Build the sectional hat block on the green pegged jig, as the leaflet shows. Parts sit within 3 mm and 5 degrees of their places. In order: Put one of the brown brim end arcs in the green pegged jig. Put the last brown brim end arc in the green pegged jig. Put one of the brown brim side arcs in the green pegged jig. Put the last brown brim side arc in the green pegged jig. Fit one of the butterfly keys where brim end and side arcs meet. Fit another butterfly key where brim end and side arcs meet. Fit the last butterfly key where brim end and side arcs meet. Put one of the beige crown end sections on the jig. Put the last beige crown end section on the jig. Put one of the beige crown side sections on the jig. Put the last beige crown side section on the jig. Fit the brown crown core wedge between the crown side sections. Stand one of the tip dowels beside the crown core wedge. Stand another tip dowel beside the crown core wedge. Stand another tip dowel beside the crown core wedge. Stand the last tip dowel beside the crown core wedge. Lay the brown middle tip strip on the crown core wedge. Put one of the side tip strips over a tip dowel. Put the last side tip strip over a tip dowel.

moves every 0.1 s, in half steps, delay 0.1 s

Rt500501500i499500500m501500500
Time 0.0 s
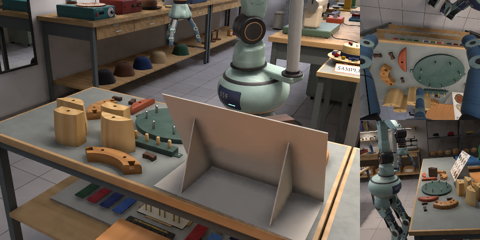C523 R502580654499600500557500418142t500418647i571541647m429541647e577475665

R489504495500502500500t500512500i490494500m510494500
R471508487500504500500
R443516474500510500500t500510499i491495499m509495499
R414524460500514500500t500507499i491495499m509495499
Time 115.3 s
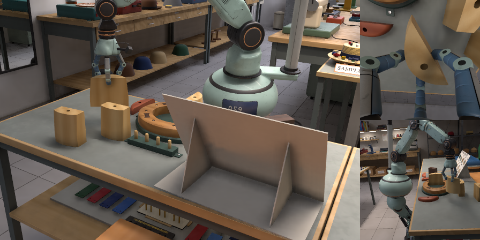C523 R440604592499600500423499436049t500467646i527515649m471518646e513499612

R565488515500462498500
R567488511502462498500
R570490508502462498500
R570494504500462498500
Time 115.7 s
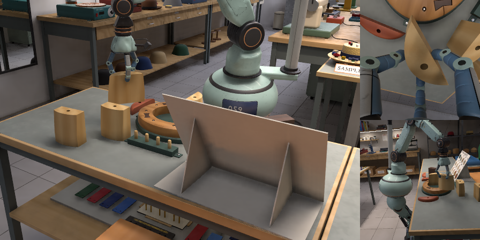C523 R454602594499600500444500417049t500467646i527515649m471518646e523491614

R570496500500462500500
R571496498500462500500
R573498494500462498500
R574504490500462498500
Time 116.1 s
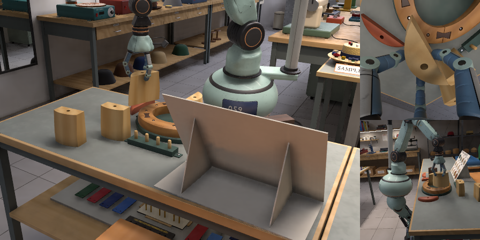C523 R470601594499600500471500404049t500467646i527515649m471518646e535485616

R572510484500464498500
R570514483500464498500
R552520486500472500500
R533524490500484500500
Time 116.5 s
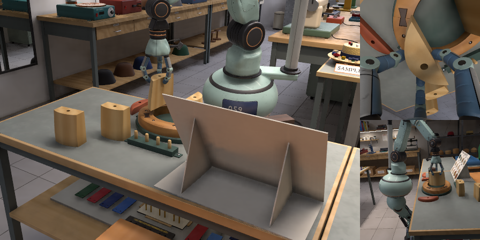C523 R484605590499600500496500400049t500467646i527515649m471518646e542483616

R515516496500492498500
R504504498
hold
hold
R498498502498502498500
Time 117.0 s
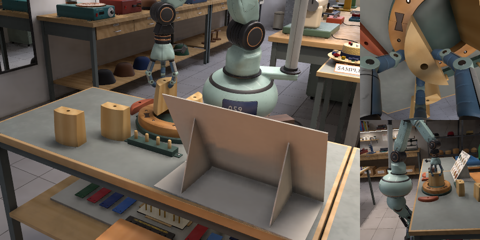C523 R486607590500600501500501400049t500467646i527515649m471518646e541483615

R496502502497504494500
R498514502497504494500
R498528504498502496500
R496532504
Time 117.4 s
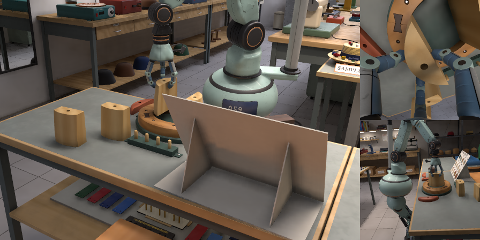C523 R486610590503600499497499400049t500467646i527515649m471518646e538485614

R494532503498500498500
R496526502
R498522502500500500500
R498514502
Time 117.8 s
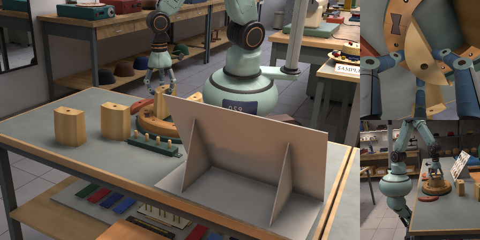C523 R485616591505600498497498400049t500467646i527515650m471518646e533487612

R500508502
R500502500
hold
hold
R500502500t500499500i493496498m500499500
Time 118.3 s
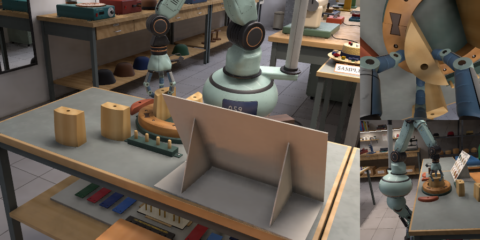C523 R485618591504600498497498400052t500466646i528515650m470518647e532488611

Rt500501500i499500500m500500501
Rt500498500i502501500m498501500
Rt500496500i504502500m497503500
Rt500489500i512507498m491506500
Rt500484500i518511497m486508500
Rt500490500i513508497m490505500
Ri506504498m495502500
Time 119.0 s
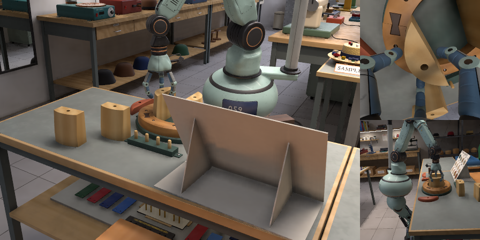C523 R485618591504600498497498400078t500453646i541523648m460524647e532488611

Ri500500499
hold
Ri499500500
R500498500i499500500
R500488500
R500470500
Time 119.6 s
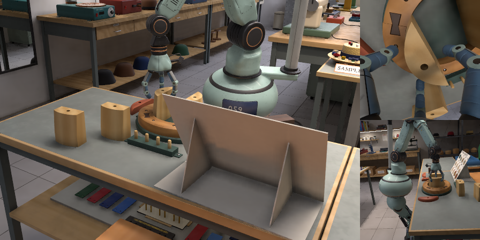C523 R485617591504600498497498400083t500451646i543525646m458525647e533487612

R493454493500516500500
R478446482500542500500
R463456468502568500500
R452474459502586500500
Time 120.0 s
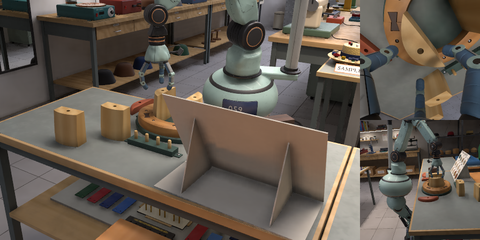C523 R480607587503600497468499405083t500451646i543525646m458525647e536485613

R449488454502594500500
R447494452502598502500
R447498452502600502500
R447500454502598502500
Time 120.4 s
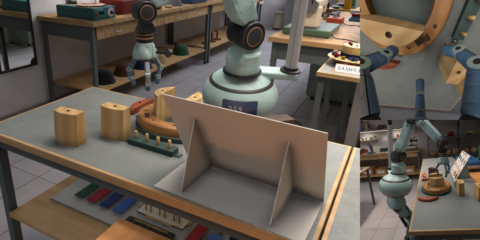C523 R469605577501600498413499450083t500451646i543525646m458525647e530490609

R447502454502598500500
R449504452500600500500
R447506452500600500500
R447508454502600500500
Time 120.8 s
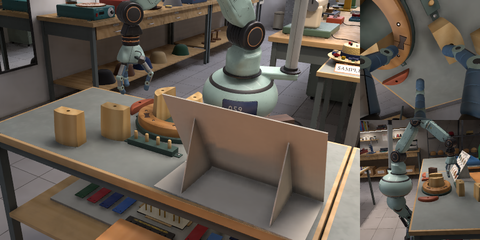C523 R457606567500600499402500522083t500451646i543525646m458525647e521498603

R448512456502596500500
R452514457500590500500
R462516464500576500500
R474518477500552500500
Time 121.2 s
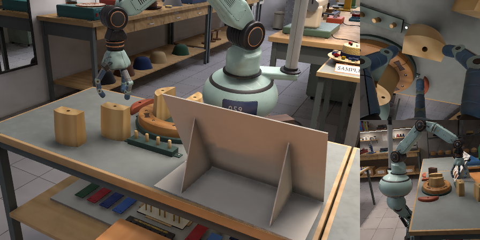C523 R446608557501600500437500578083t500451646i543525646m458525647e513508597

R485514488500528502500
R494506495500510502500
hold
hold
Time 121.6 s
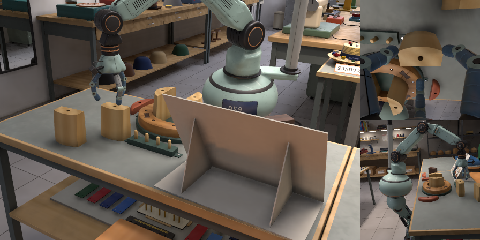C523 R445610556500600500448500585083t500451646i543525646m458525647e511510595

R496514500500500500500
R494528497
R496544498
R498550498
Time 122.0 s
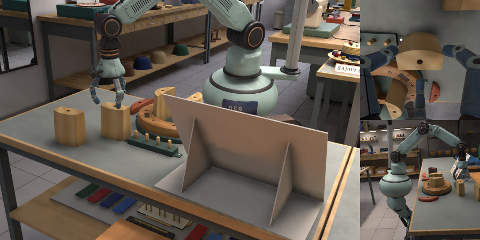C523 R444616555500600500448500585083t500451646i543525646m458525647e509513594

R500542500
R500526500
R500514500
R500504500
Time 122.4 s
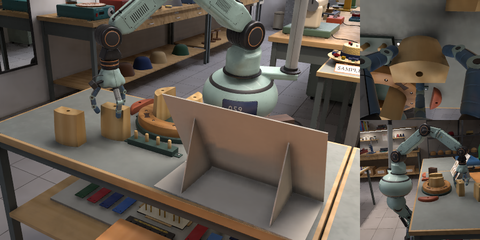C523 R444622555500600500448500585083t500451646i543525646m458525647e508516593

hold
hold
Rt500509500i491495500m508495500
Rm515491500
Rm515491500
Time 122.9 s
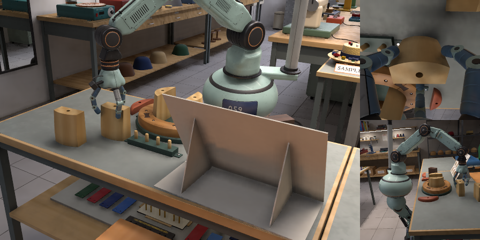C523 R444622555500600500448500585069t500458646i538522647m464521647e508516593

Rm511493499
Rt500503500i498499500m515491498
Rt500505501i496499500m515490497
Rt500506501i494499500
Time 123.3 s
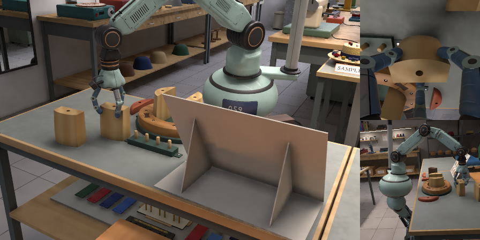C523 R444622556500600500448500585063t500459647i537519647m470519648e508516593

Rt500508500i491499500
Rt500509499i489500499
Rt500510498i487500498
hold
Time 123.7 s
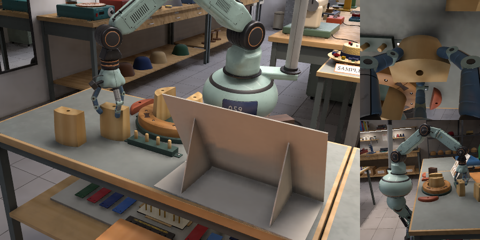C523 R444622555500600500447500585062t500460648i535520647m469519649e508516593

R500502500500502500500
hold
hold
R500490500
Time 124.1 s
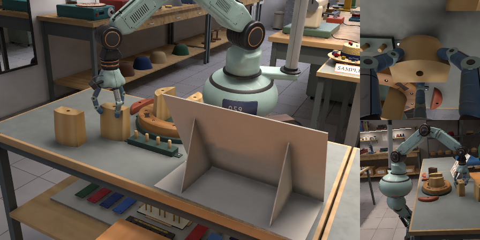C523 R444622555500600500448500586062t500461647i534521647m468519649e508516593

R500474500
R502452500
R508430503
R521412506
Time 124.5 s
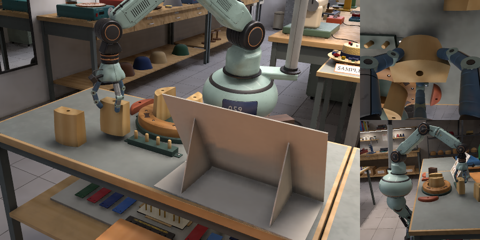C523 R444613556500600500448500586062t500461647i534521647m468519649e511511595

R535404510
R553408516
R568416519
R584430523500502498500
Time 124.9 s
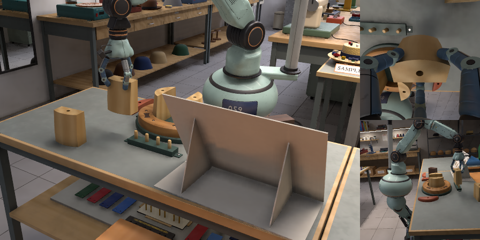C523 R455594559499600500448500586062t500461647i534521647m468519649e523497601

R594444526
R599460529502502498500
R601474529502502498500
R603488529
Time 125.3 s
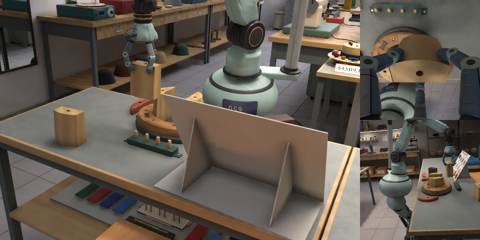C523 R476585565499600500450500586062t500461647i534521647m468519649e540485609

R599498529500502498500
R574508520
R549516513
R523512507
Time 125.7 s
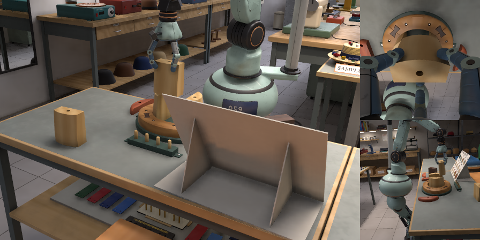C523 R493587570500600500450500587062t500461647i534521647m468519649e551480616

hold
hold
hold
R500500500
R500504498
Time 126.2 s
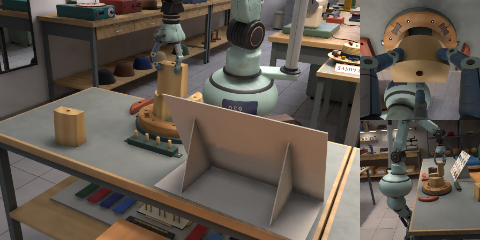C523 R494587570500600500450500587062t500461647i534521647m468519649e552480616

R500508498
R500510498
R500508500
R500504500
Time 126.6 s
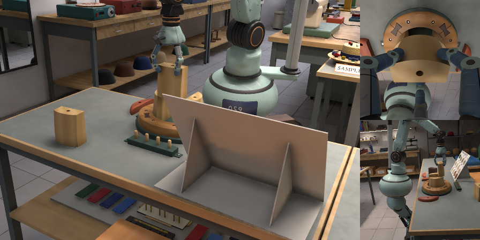C523 R494589569500600500450500587062t500461647i534521647m468519649e551481615

R500504500
R500504500
R500504500
R500506500
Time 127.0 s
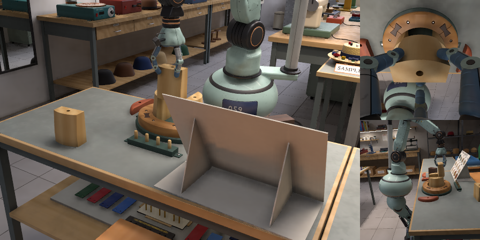C523 R494590569500600500450500587062t500461647i534521647m468519649e550481615

hold
hold
hold
R500516500
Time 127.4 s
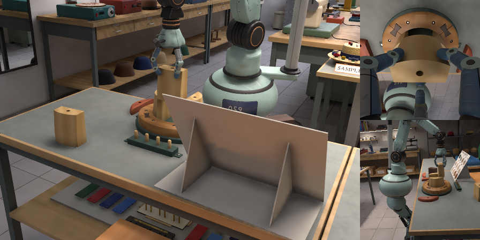C523 R494591569500600500450500587062t500461647i534521647m468519649e550481614

R500534500
R500548500
R500556500
R500560500
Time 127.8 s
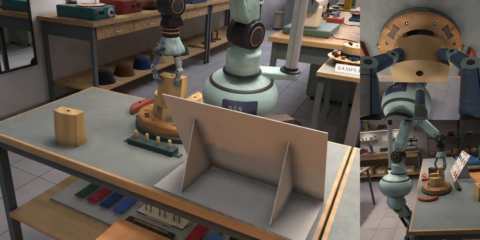C523 R494601569500600500450500587062t500461647i534521647m468519649e546483610

R500560500
R500554500
R498546498
R498536498
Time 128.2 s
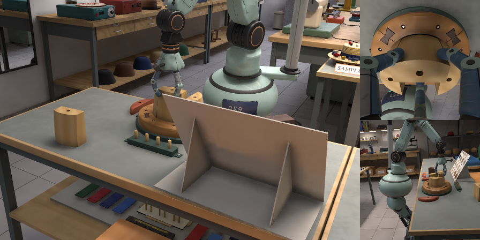C523 R494613569500600500450500587062t500461647i534521647m468519649e540487605

R498528496
R498518498
R500510500
R500504500
